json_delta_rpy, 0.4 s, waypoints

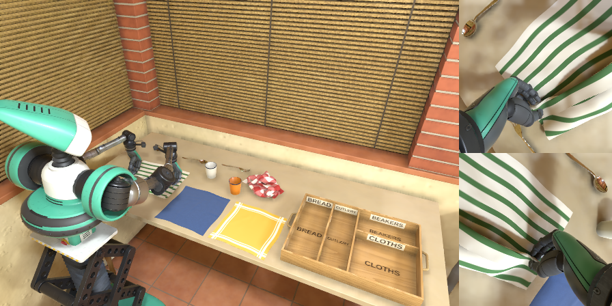R 546 -30 833, -64 2 -77, 77 -2 -64, 8, tips 15 36 124, 21 59 125, 4 58 126, -12 58 122, -27 60 109. L 543 221 833, -65 0 -76, -76 1 65, 16, tips 15 -32 124, 21 -62 125, 4 -62 125, -13 -63 122, -28 -65 109. Base. Camera -555 -961 1915, 76 37 -54, 44 -90 -1

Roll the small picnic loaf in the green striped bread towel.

{"right": {"position": {"x": 22.5, "y": -0.1, "z": 24.4}, "rotation": {"roll": 0.1, "pitch": -4.9, "yaw": 0.0}, "grip": 0.20, "thumb": {"thumb_x": 0.1, "thumb_y": -4.3, "thumb_z": 0.1}, "index": {"index_x": 0.0, "index_y": 2.4, "index_z": 0.1}, "middle": {"middle_x": 0.0, "middle_y": 4.6, "middle_z": 0.0}, "ring": {"ring_x": 0.0, "ring_y": 4.6, "ring_z": 0.1}, "little": {"little_x": 0.0, "little_y": 4.9, "little_z": 0.0}}, "left": {"position": {"x": 22.8, "y": 0.1, "z": 25.3}, "rotation": {"roll": -0.2, "pitch": -5.3, "yaw": 0.0}, "grip": 0.29, "thumb": {"thumb_x": 0.0, "thumb_y": 5.8, "thumb_z": 0.0}, "index": {"index_x": 0.0, "index_y": -5.1, "index_z": 0.0}, "middle": {"middle_x": 0.0, "middle_y": -4.9, "middle_z": 0.0}, "ring": {"ring_x": 0.1, "ring_y": -4.9, "ring_z": 0.1}, "little": {"little_x": 0.0, "little_y": -4.9, "little_z": -0.1}}}
